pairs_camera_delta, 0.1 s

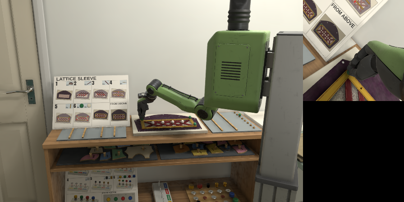R -50 86 1510, -3 95 32, -45 -30 84, 0, tips 16 45 123, 25 53 126, 6 50 124, -10 42 57. Base. Camera 548, 0 -96 -27

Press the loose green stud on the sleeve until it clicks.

position x=-2 y=+2 z=+1 rotation rx=-0.9 ry=+0.4 rz=-0.8 thumb thumb_x=+0 thumb_y=+6 thumb_z=-2 index index_x=-2 index_y=-5 index_z=-2 middle middle_x=+0 middle_y=-2 middle_z=+0 ring ring_x=+0 ring_y=+0 ring_z=+0 | base forward=+0 left=+0 turn_left=+0.0
